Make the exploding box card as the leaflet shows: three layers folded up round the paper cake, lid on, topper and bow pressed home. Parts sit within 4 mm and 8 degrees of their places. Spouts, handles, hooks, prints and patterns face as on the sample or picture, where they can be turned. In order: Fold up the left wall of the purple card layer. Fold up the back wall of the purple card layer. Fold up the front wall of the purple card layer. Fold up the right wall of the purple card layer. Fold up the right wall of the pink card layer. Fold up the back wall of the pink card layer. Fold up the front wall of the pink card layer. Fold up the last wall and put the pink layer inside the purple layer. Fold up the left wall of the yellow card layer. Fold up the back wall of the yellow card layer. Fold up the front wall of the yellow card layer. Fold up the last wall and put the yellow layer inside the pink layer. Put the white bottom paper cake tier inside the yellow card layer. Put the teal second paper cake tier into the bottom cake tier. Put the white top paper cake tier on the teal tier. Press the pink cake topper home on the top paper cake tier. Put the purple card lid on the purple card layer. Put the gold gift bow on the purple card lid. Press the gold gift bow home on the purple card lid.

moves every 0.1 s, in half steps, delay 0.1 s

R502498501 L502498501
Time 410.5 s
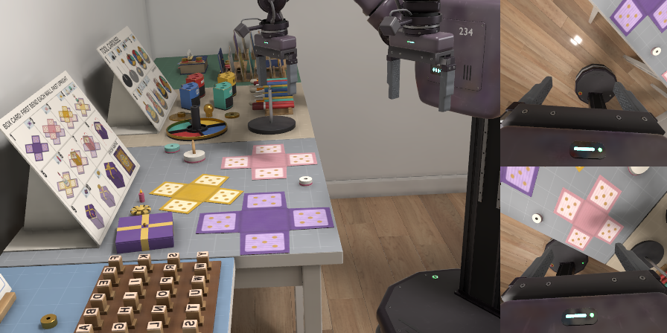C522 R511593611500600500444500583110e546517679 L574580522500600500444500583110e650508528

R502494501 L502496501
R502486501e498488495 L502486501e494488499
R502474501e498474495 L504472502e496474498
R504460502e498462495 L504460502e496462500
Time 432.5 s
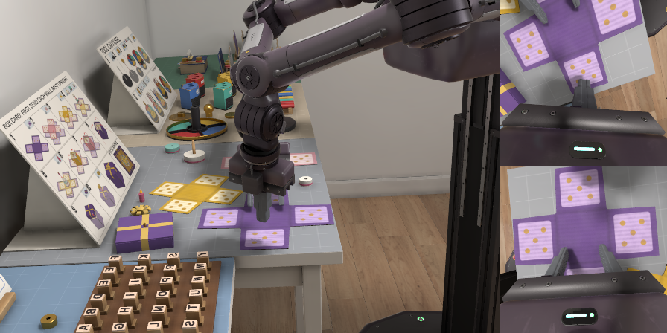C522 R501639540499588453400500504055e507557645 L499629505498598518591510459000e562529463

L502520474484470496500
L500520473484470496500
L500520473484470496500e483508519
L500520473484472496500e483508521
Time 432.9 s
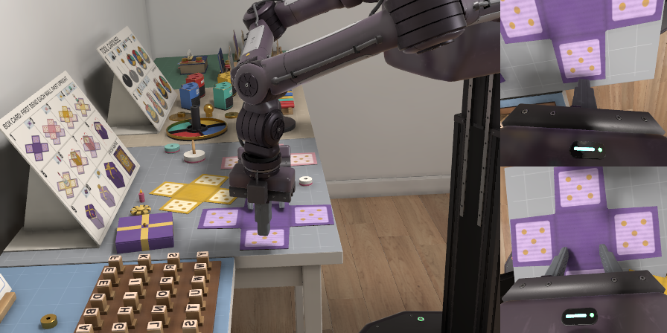C522 R501639540498588452400500504055e507557645 L499634499498600506598503480000e560531465

L502526482486476497500e482514523
L503530488490482498500
L503522497
L502512500498498500500
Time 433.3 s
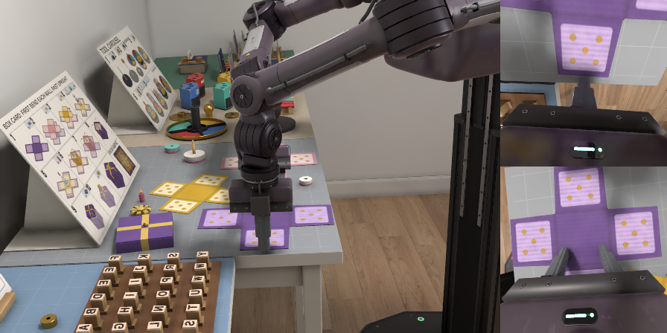C522 R501639540498588452400500504055e507557645 L499639496500600497600500496000e557534468

L503506505
L502502509
L503502513
L503502515
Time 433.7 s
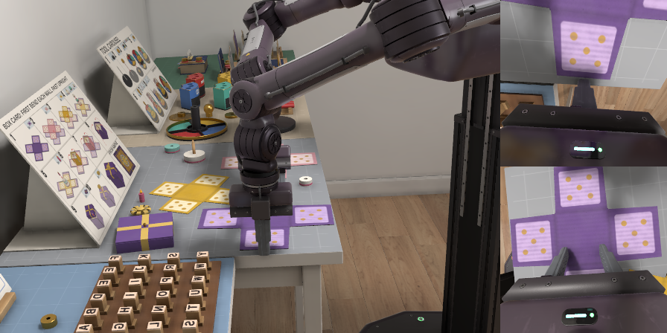C522 R501639540498588452400500504055e507557645 L499640496500600496600500497000e557535469

hold
hold
L504500511
R504506501 L503500515
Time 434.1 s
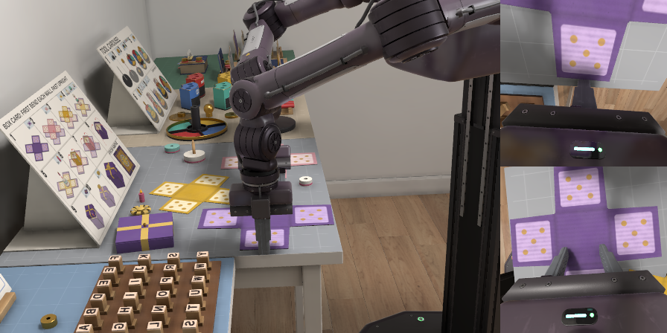C522 R501639540498588453400500504055e507557645 L499640497500600496600500497000e556535470

L503498515
R502506499
R503506497 L501492513
L501484513
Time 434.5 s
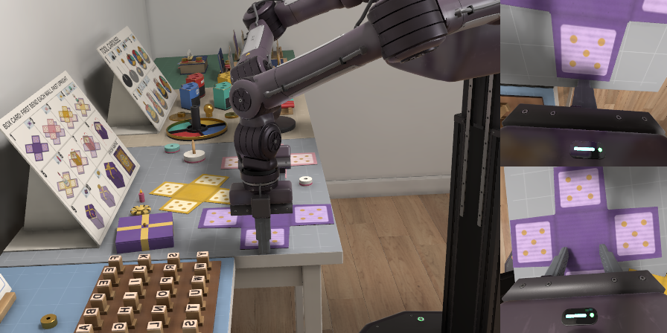C522 R501639540498588453400500504055e507557645 L499640498500600495600500497000e556534470

L503478515
L502476517
R503506495 L502472519
L501470521
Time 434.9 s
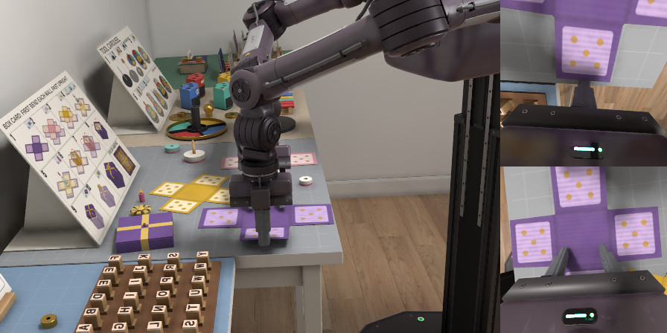C522 R501639540498588453400500504055e507557645 L499635499500600495600500497000e557532469

L503468523
L502470525
L501482521
hold
